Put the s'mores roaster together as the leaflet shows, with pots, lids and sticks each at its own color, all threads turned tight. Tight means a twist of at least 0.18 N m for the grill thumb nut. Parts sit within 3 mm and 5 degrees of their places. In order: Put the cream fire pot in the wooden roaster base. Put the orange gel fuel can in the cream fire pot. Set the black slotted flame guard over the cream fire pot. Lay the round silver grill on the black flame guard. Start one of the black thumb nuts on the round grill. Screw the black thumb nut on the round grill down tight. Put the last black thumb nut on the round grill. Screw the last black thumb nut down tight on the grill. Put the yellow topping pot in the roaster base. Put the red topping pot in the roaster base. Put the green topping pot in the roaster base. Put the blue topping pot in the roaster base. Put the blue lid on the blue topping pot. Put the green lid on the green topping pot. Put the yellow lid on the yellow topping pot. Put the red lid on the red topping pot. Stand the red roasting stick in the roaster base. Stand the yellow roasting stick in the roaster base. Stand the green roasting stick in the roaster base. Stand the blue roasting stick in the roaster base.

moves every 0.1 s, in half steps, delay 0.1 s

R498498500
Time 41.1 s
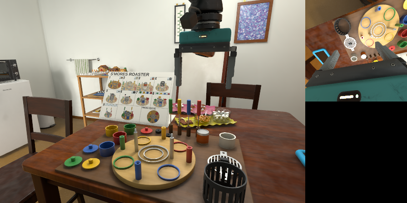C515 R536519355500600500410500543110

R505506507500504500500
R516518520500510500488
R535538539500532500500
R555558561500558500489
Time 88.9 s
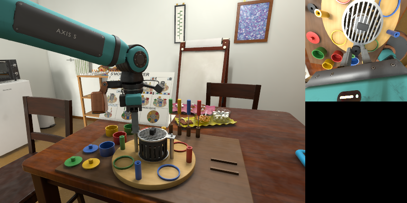C515 R489560383500600500516500401025

hold
R498498498500500500500
R498498498500516500492
R498498498500536500500
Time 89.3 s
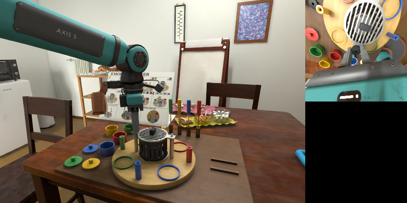C515 R489560383500600500517500401025

R498498498500572500500
R498498498500604500500
R498498500500628500500
R498498500500640500500
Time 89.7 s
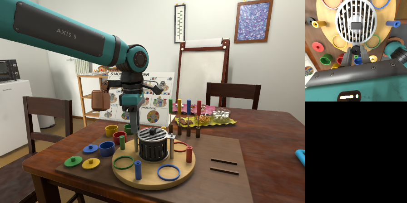C515 R489560383500600500478500403025

R500498500500644500500
R500498500500644500500
R500498500502644500500
R500498500502644498500
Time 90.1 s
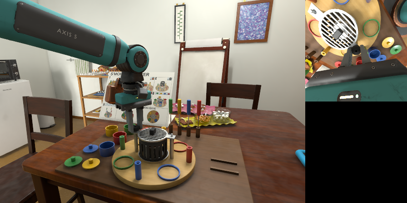C515 R489560383500600499415499448025

R500498500500646498500
R500498500500646498500
R500498500500646498500
R500498500502644498500
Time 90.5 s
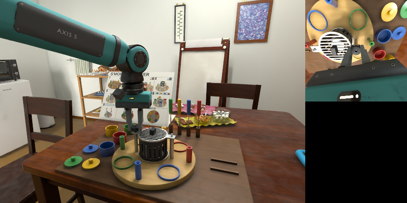C515 R489560383500600499403500525025

R500498500500644498500
R500498500500644498504
R500498500500644498500
R500498500500644498500
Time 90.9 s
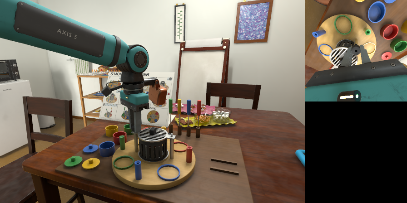C515 R489560383499600500460500592024

R500498498500644498500
R500498498500646498500
R500498498500646498500
R500498498500646500500
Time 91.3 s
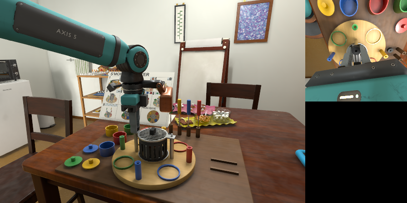C515 R489560383500600500529500596024

R500498498500644500500
R500498498500644500500
R500498498500644500500
R500498498500644500500
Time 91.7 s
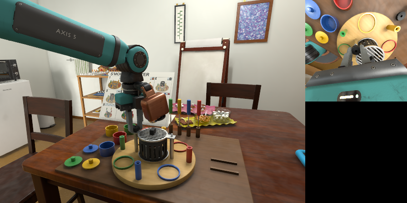C515 R489560383500600500593500536024

R500498498500644500500
R500498498500646500500
R500498498500626500500
R500498498500582500500
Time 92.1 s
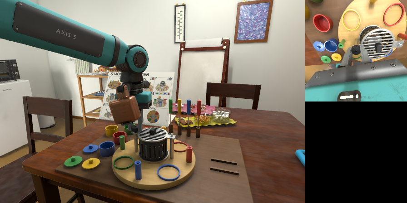C515 R489560383500600500594500467024

R500498498500540500500
hold
hold
hold
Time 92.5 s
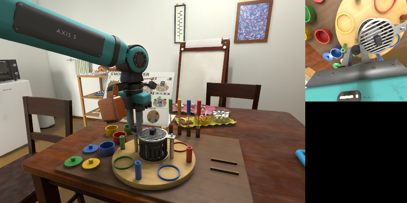C515 R489560383500600500582500443024

R500498498500500500510
R500498498500500500509
hold
hold
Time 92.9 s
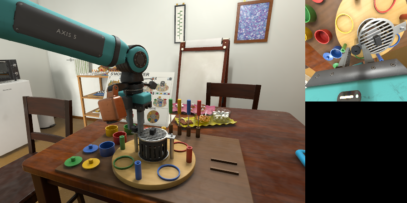C515 R490560383500600500582500443033

R498498500500496500500
R498498500500482500500
R498498500500460500500
R498498498500424500500
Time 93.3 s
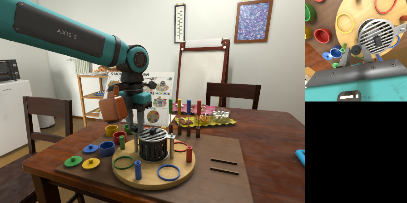C515 R490560383500600500585500447033

R498498498500390500500
R498498498500366500500
R498498500500354500500
R498498500500352500500
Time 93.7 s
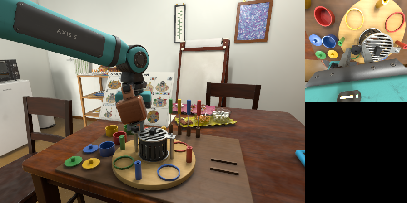C515 R489560383500600500600500503033

R498498500500350500500
R498498498500350498500
R500498498500350498500
R498496498500350498500
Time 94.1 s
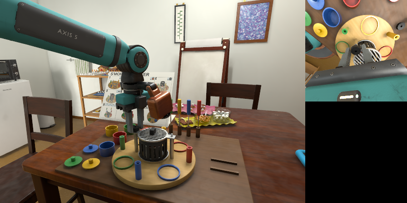C515 R489560383500600500565500576033

R498496498500350500500
R498498498500350500500
R498498498500352500500
R500498500502352500500
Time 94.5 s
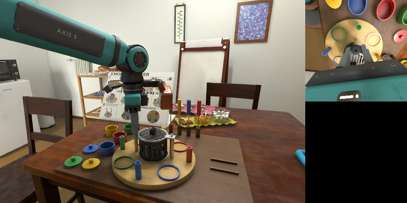C515 R489560383500600499487501599033

R500498500502352500500
R500498498500350500500
R498498498500350500500
R498498498500350500500
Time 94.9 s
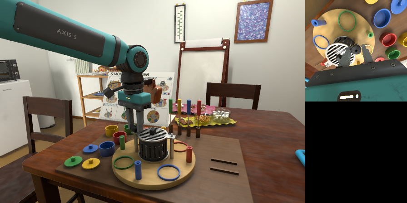C515 R490560383500600500418500557033

R498498498500350500500
R498498498500350500500
R498498500500350500500
R498498500500350500500
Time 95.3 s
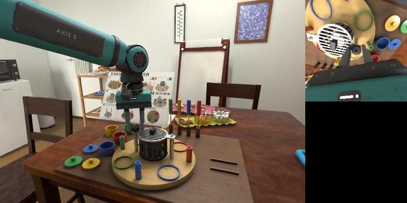C515 R489560383501600500406501467033

R500498500500352500500
R500498498500352500500
R500498498498352500500
R498498498498352500500
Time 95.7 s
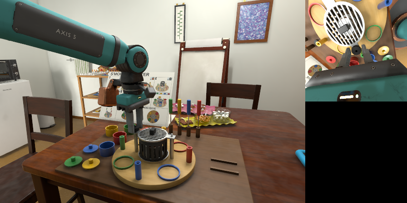C515 R490560383500600501460501408033

R498498500498378500500
R498498500500416500486
R498498500500454500500
hold
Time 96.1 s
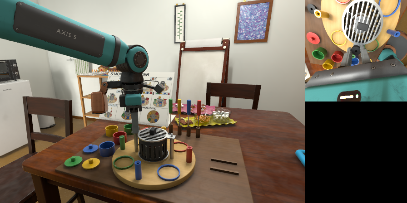C515 R489560383500600500515500401024

hold
R498498498500500500493
R498498498500514500504
R498498498500534500500
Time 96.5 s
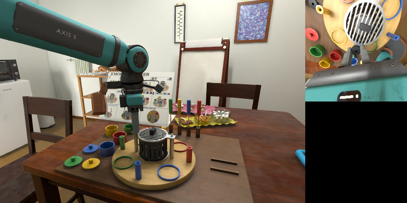C515 R489560383500600500517500401024

R498498498500568500500
R498498498500602500500
R498498498500626500500
R498498500500638500500
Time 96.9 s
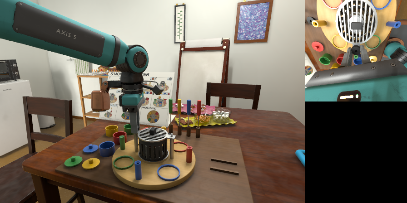C515 R489560383501600500470500405024

R498498500500642500500
R498498500502644500500
R500498500502644500500
R500498500502644500500
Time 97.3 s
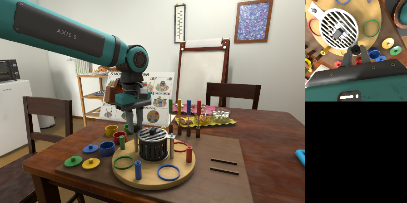C515 R489560383500600499411500455024

R500498500502646500500
R500498500502646500500
R500498500502646500500
R500498500502644500500
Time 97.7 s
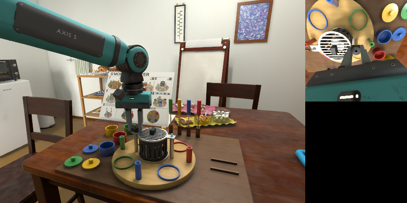C515 R489560383500600499406500533024

R500498500502644500500
R500498500502644498500
R500498500502644498500
R502498500500646498500
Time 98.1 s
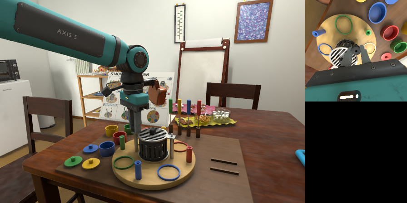C515 R489560383499600500458500591024

R502498500500646498500
R502498500500646498500
R502498498500644498500
R502498498500644498500
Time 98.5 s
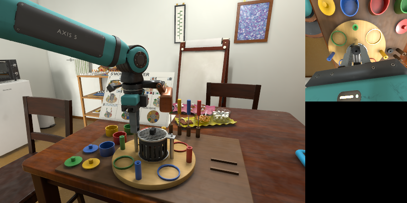C515 R489560383499600500528500596024

R502498498500644498500
R502498498500644498500
R500498498500644498500
R500498498500646498500
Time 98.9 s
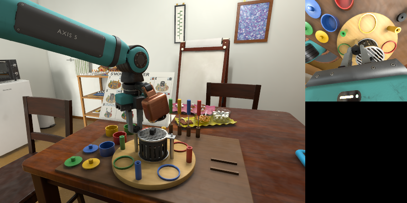C515 R489560383499600500588501547024

R500498498500646498500
R500498498500646498500
R500498498498628500500
R500498498498586500500
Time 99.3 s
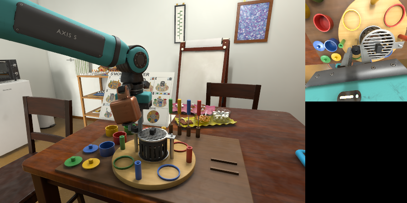C515 R489560383500600500595500468024

hold
hold
R500498498500504500500
hold
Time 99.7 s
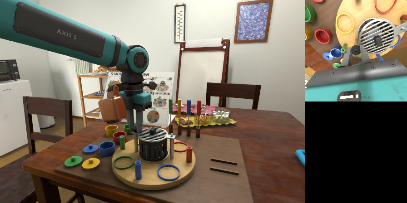C515 R489560383500600500583500444024

hold
R500498498500500500510
R500498498500500500509
hold
R498498498
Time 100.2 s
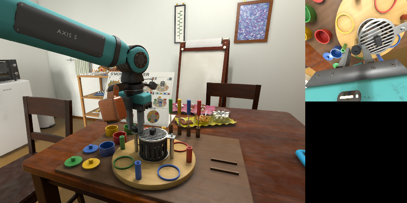C515 R490560383500600500582500443033

hold
R498498498500484500500
R498498500500464500500
R498498500500426500500
R498498500500392498500
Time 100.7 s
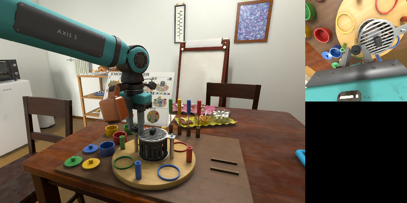C515 R490560383500600500586500449033

R498498498500368498500
R498498498500356498500
R498498498500352500500
R498498500500350500500
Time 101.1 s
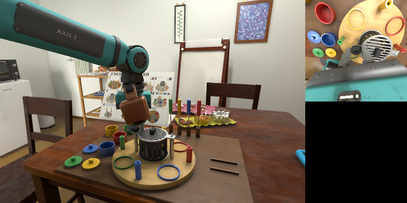C515 R490560383500600500599500512033

R498498500500350500500
R498496498500350498500
R498496498500352498500
R498498498500352498500
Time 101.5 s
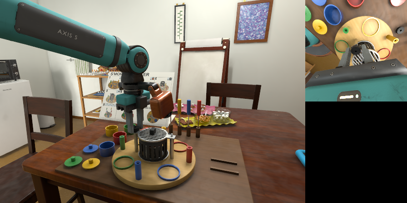C515 R489560383500600500549500587033

R500498498500350500500
R500498498500350500500
R500498498500350500500
R498498500500350500500
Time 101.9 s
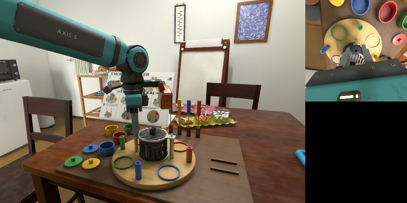C515 R490560383500600499479501598033

R498498500500350500500
R498498500500350500500
R498498498500352500500
R498498498500352502500
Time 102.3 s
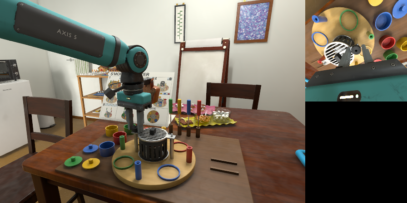C515 R490560383501600500409501540033

R498498498500350502500
R500498498500350502500
R500498500500350500500
R498498500500350500500
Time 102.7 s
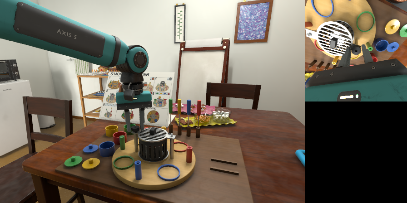C515 R489560383500600500409500460033

R498498500500350500500
R498498498500350500500
R500498498500352500500
R498498498500376500500
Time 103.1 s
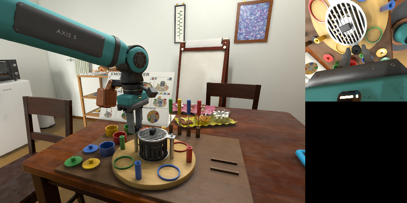C515 R489560383500600500469500405033

R498498498500412500486
R498498500500452500500
R498498498498478500500
hold
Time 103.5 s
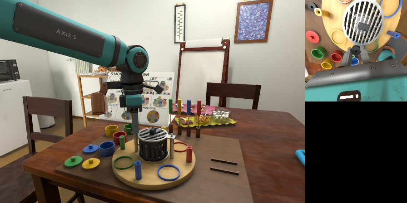C515 R489560383500600500515500401025

R498498498500498500492
R500498498500524500500
R500498498500562500500
R500498498500600500500
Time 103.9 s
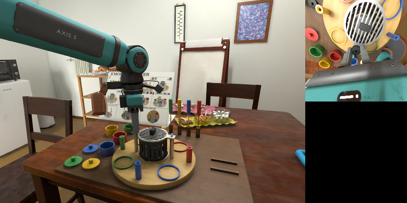C515 R489560383500600500516500401025

R498498500500626500500
R498498500500638500500
R498498500500644500500
R500498500500644500500
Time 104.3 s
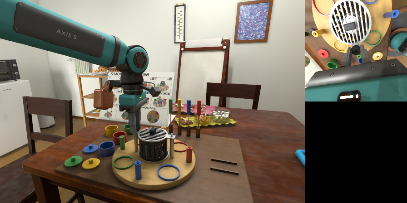C515 R489560383500600500457500410025

R500498500502644500500
R500498500502644500500
R500498500502646500500
R500498500502646500500
